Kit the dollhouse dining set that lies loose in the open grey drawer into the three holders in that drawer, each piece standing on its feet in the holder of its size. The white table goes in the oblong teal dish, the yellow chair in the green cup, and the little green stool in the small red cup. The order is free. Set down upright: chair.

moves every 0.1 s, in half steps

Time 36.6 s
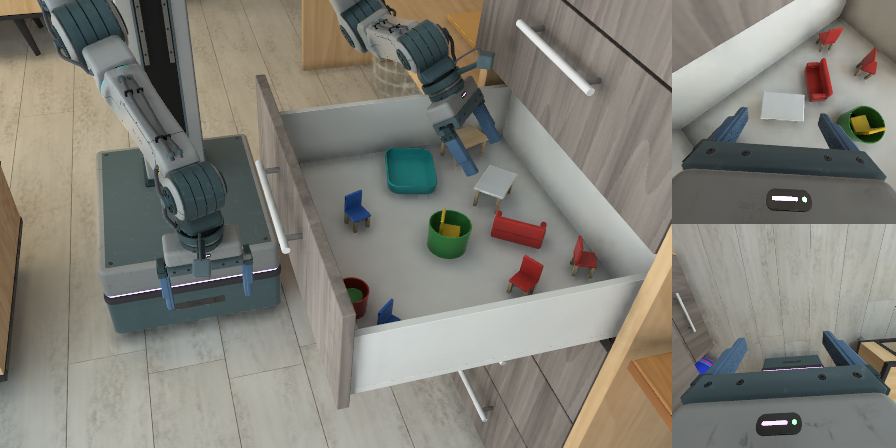C542 R457703430500600500403500474110e407625503 L571674489556577468450500414102e522661590

hold
L499498502
hold
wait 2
L504508498
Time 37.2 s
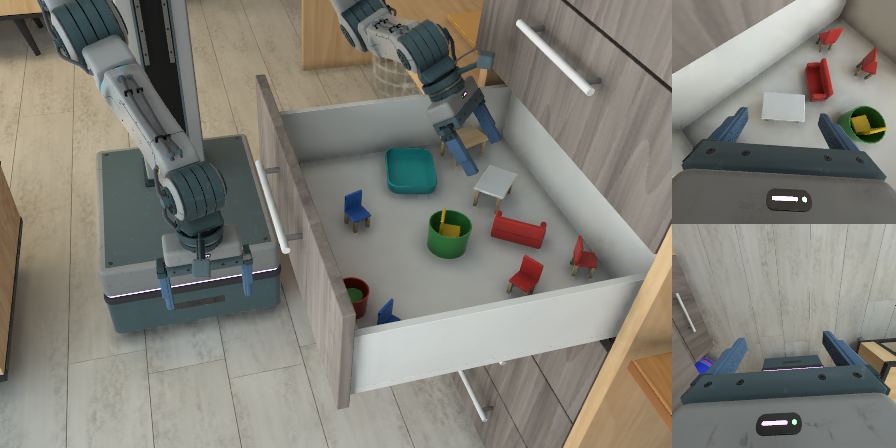C542 R457703430500600500403500474110e406625503 L571674489556577468450500414102e522661590

L511520493
L519536488
L527546484500500500496
L527546484
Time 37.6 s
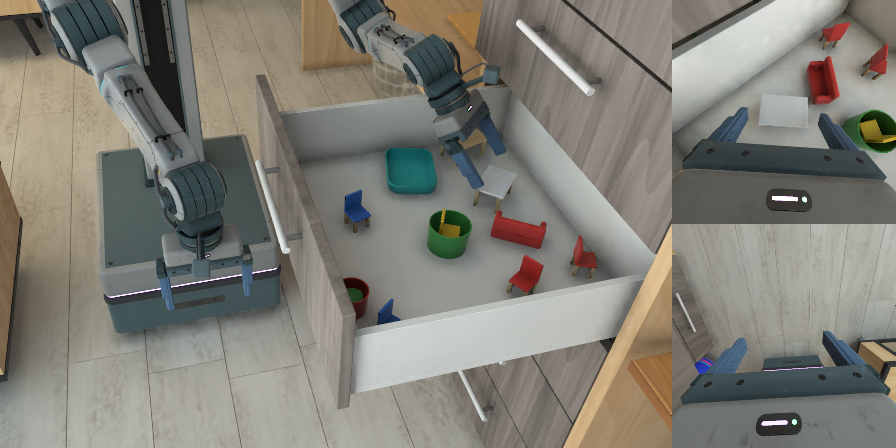C542 R456703430500600500403500474110e406625503 L575680486555577468450500414102e521661589

L526538485
L519526488
L511516493498500499496
L507508497
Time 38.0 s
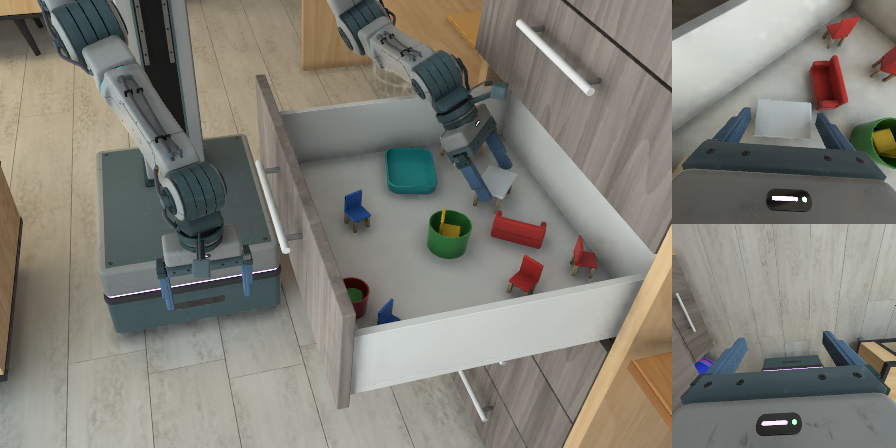C542 R456703430500600500403500474110e406625503 L578685484555577468450500414094e521661587

L501502498500500500496
hold
hold
hold
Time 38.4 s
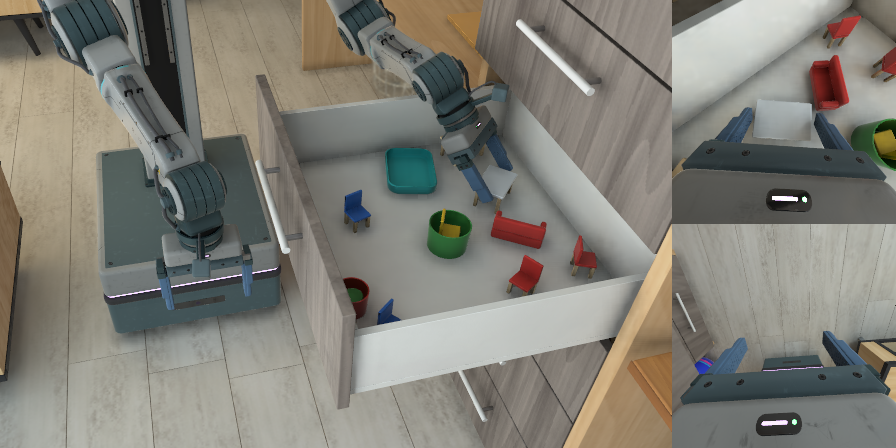C542 R456703430500600500403500474110e406625503 L578686484555577468450500414090e520661587

L499496502500500500496
hold
L499496502498500499496
hold
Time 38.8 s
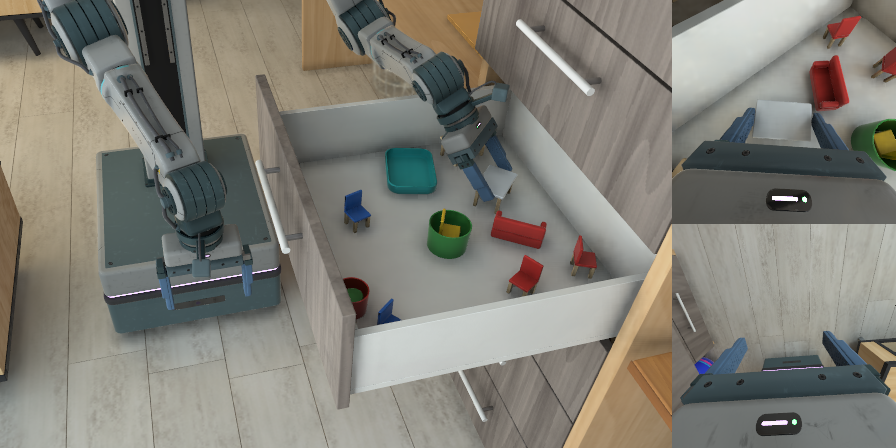C542 R457703430500600500403500474110e406625503 L578686484555577468450500414082e521661587

L497496501500500500496
hold
L499496502500500500496
hold
hold
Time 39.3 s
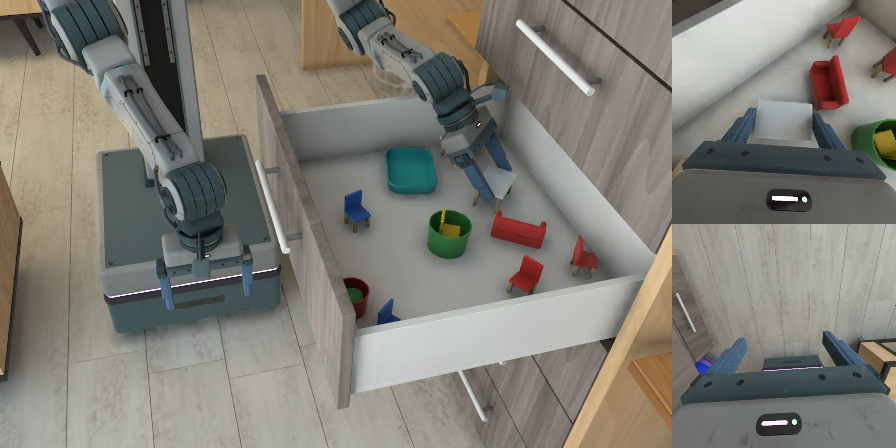C542 R457703430500600500403500474110e406625503 L578686484555577468450500414079e521661587

hold
L492486505
L482476510500498500500
L468462518500490500500
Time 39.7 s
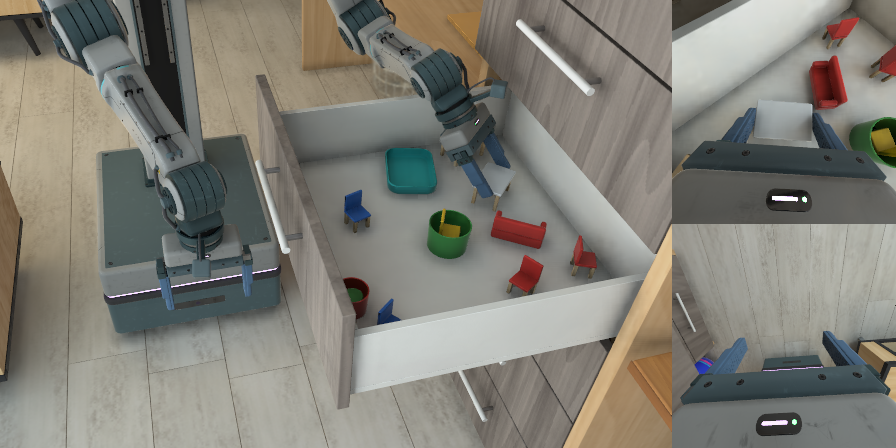C542 R457703430500600500403500474110e406625503 L577684485556577468450500413079e521661587

L452454527500480500500
L433454536501468498500
L415462541501462498500
L404472544500458500500
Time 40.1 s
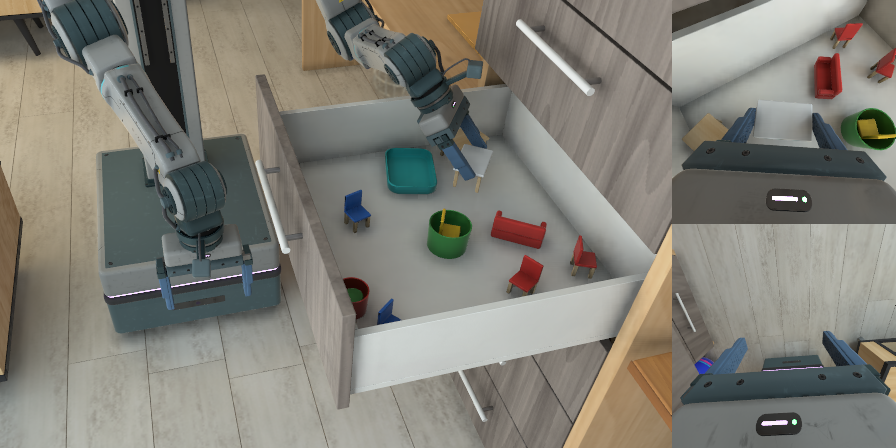C542 R456703430500600500403500474110e406625503 L566678491560577478465500406079e515664587

L399482545500456500500
L401488544500456500500
L408492541500460500500
L421494535500466500500
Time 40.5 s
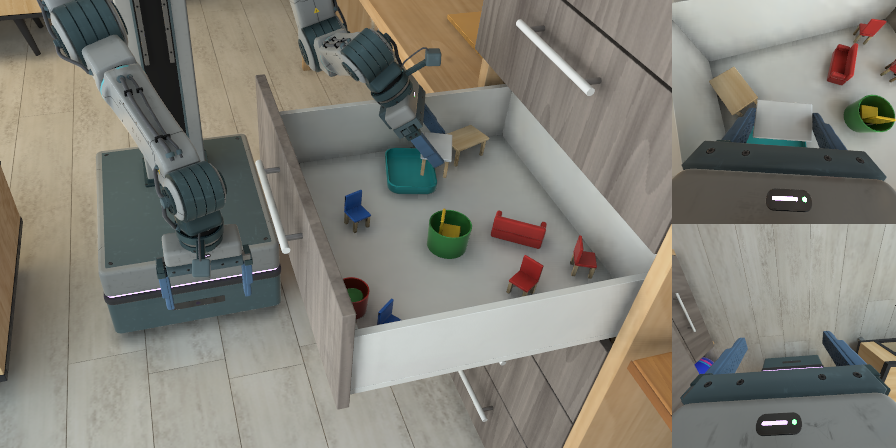C542 R456703430500600500403500474110e406625503 L551676498564577492488500401079e500670583

L434494530500472500500
L451494521501480498500
L467496515501486498500
L480496509
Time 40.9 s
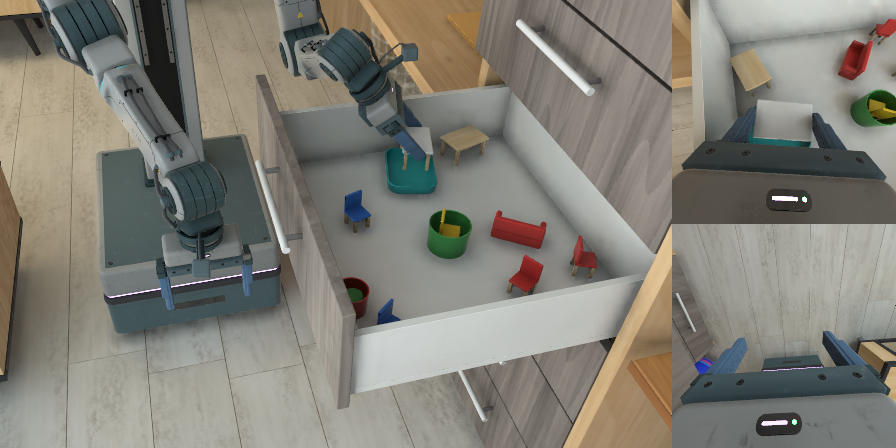C542 R456703430500600500403500474110e407625503 L543676501564576500500500400079e490673581

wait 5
L497498501
hold
hold
hold
